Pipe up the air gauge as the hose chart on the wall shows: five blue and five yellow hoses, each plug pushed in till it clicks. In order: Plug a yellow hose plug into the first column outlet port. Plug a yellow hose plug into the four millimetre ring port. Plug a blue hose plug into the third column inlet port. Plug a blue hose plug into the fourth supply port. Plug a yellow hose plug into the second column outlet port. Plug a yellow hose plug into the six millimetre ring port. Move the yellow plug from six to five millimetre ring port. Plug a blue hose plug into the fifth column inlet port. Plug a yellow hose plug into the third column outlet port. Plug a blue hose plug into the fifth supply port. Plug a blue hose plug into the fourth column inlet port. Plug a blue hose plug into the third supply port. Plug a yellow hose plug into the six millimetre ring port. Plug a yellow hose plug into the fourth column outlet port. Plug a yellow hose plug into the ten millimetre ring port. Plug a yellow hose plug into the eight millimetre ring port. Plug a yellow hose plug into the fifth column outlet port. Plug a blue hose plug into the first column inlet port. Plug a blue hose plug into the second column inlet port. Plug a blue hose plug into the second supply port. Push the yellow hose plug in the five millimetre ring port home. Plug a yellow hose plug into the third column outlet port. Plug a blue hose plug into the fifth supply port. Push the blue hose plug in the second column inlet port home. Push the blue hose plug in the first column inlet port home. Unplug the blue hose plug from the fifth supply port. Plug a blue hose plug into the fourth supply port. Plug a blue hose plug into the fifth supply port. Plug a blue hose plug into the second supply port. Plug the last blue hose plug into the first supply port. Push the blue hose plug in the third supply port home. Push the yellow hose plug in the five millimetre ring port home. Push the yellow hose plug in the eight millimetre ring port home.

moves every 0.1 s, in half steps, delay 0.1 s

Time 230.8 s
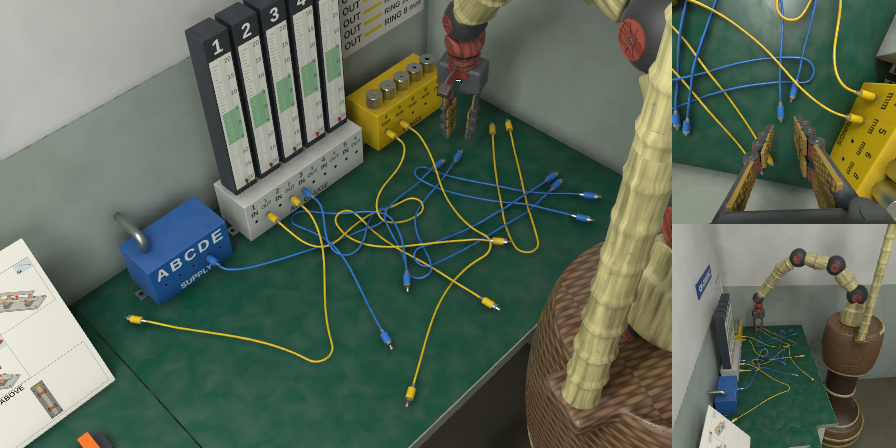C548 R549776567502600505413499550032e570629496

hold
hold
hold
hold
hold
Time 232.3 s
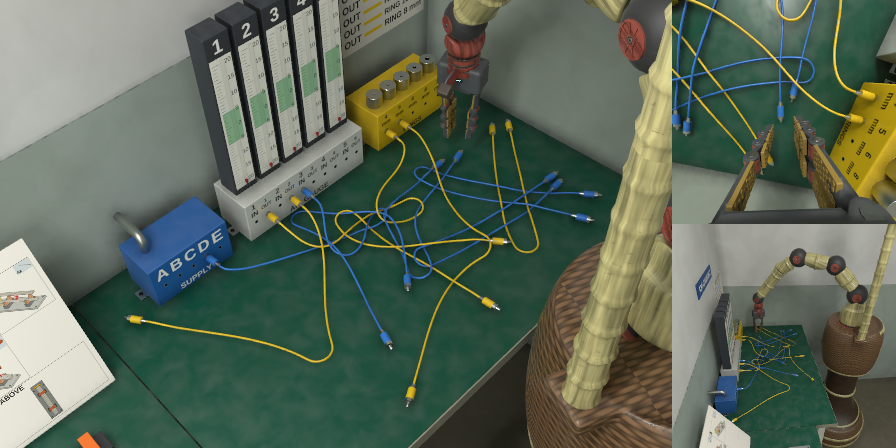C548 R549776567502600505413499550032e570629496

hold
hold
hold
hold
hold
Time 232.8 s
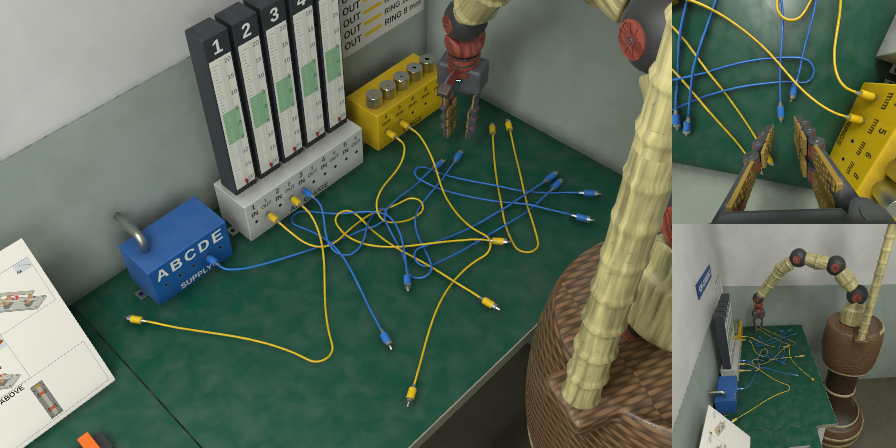C548 R549776567502600505413499550032e570629496

hold
hold
hold
hold
hold
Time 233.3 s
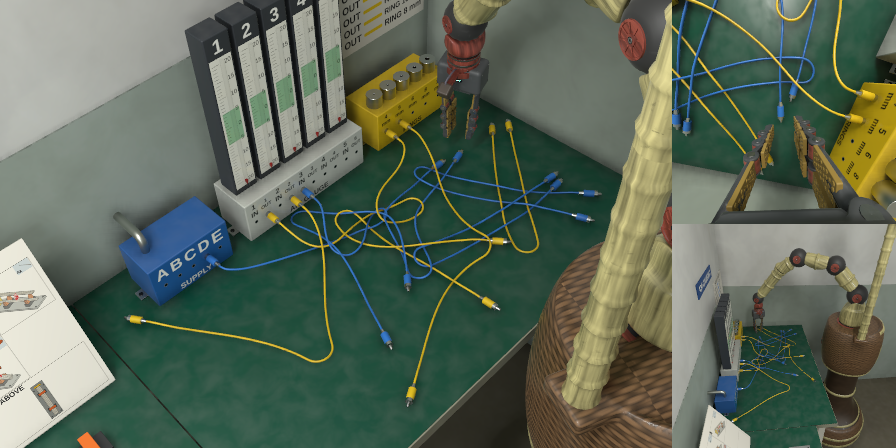C548 R549776567502600505413499550032e570629496

hold
hold
hold
hold
hold
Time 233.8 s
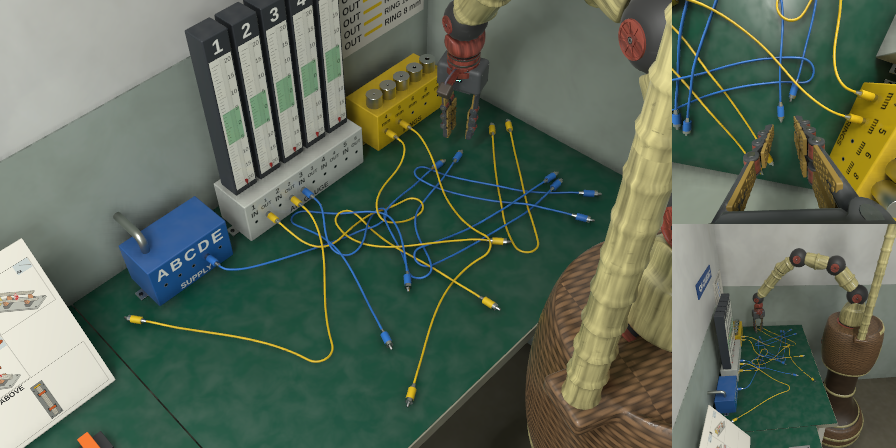C548 R549776567502600505413499550032e570629496

hold
hold
R503516495500502500490
R503536492498504498500
R505550489498504498500
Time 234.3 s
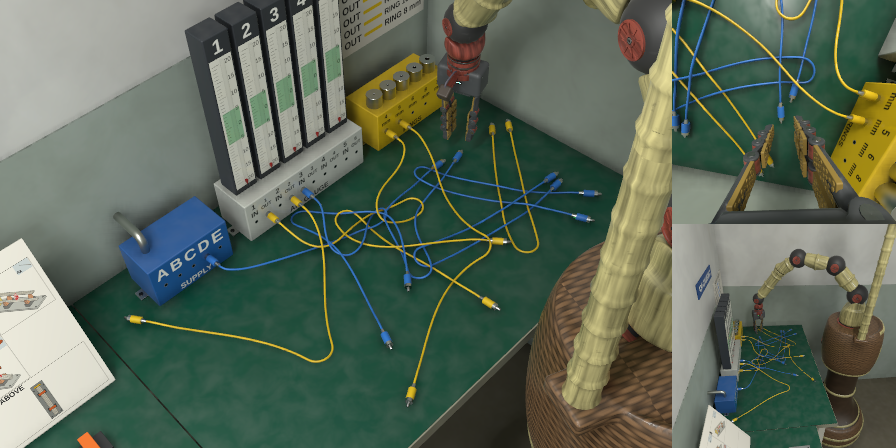C548 R549779566502600505414500551032e570630496

R503550494500504500500
R503542494
R501528494
R496512488
R493502479
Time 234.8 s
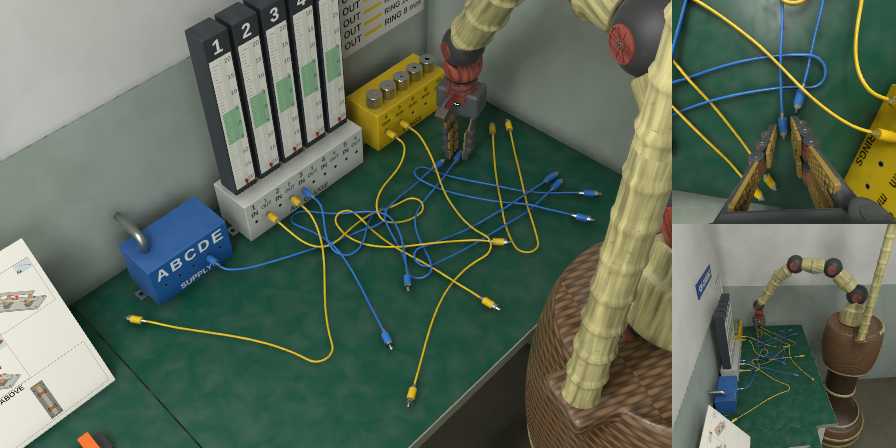C548 R549790565503600504415501553022e569639499

R488496475
R489498477
hold
R502498500
hold
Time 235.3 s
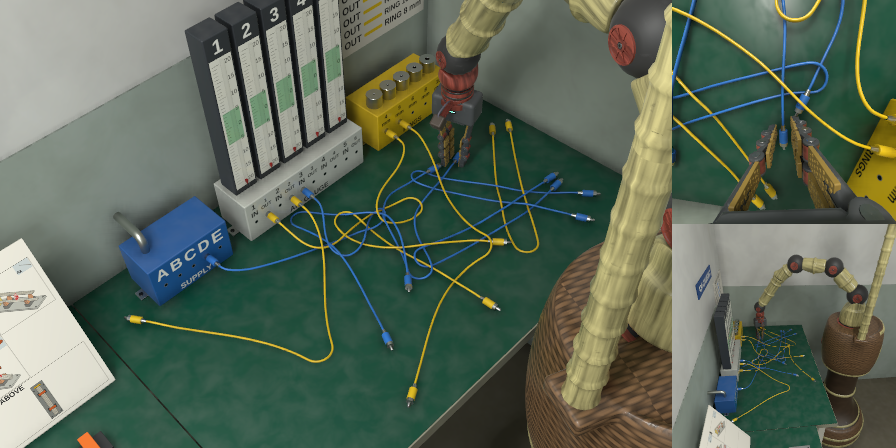C548 R547791561503600504415500552022e567638497

hold
hold
hold
hold
hold
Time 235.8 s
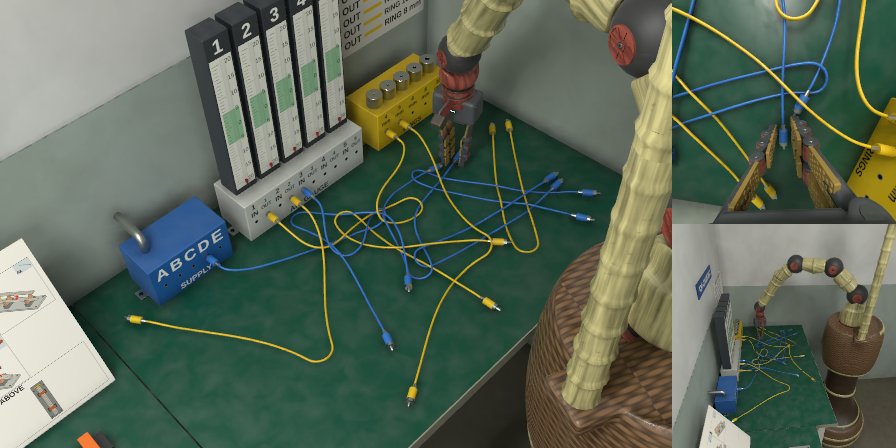C548 R547791561503600504415500552022e567638498

hold
hold
hold
hold
hold
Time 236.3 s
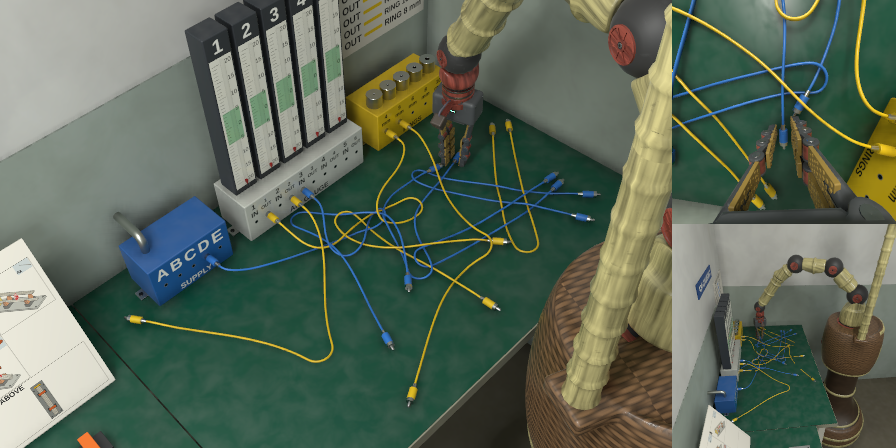C548 R547791561503600504415500552022e567638498

hold
hold
hold
hold
hold
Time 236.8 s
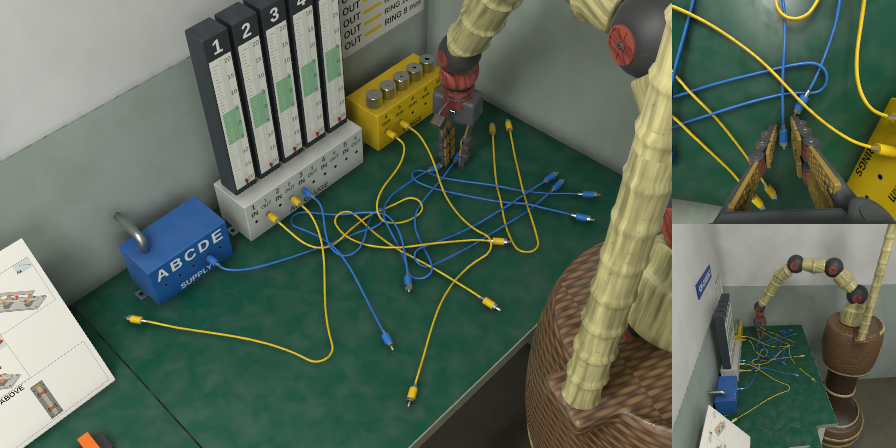C548 R547791561503600504415500552022e567638498

hold
hold
R501498496500502500500
R503498495500504500478
R503498495
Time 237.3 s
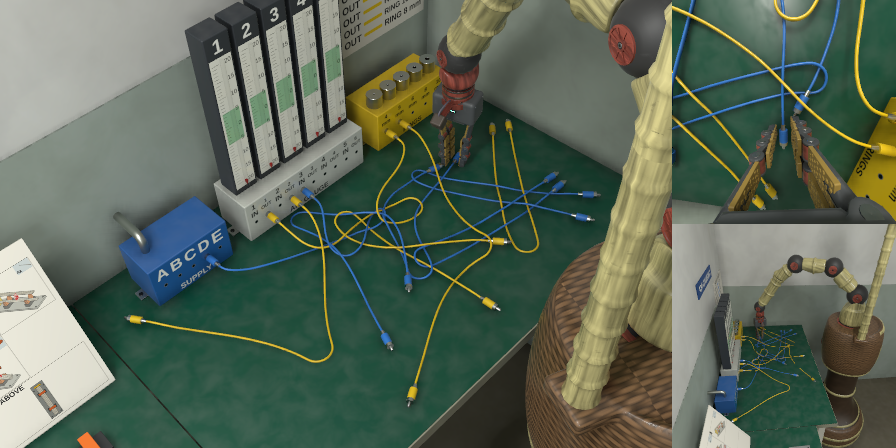C548 R547791561503600504415500553022e567638498

hold
Re493504509
hold
hold
hold
